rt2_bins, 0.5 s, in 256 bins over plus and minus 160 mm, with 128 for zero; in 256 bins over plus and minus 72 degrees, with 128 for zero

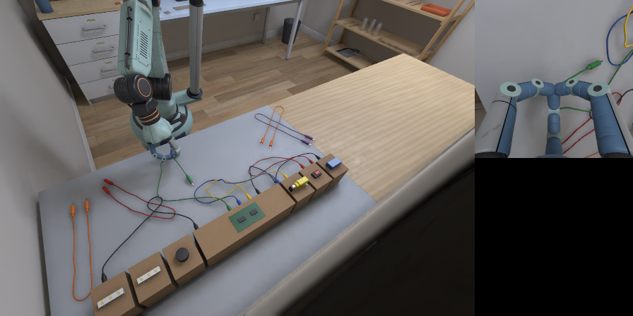R 381 -92 41, 31 15 -94, 80 -57 18, 0, tips 0 -6 136, 6 4 136, -7 4 135. Base. Camera 885 -189 636, -50 38 -78, 54 84 6

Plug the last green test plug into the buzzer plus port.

0 117 114 108 128 128 136 254 128 128 128 128 128 128 128 128 128 128 128 128
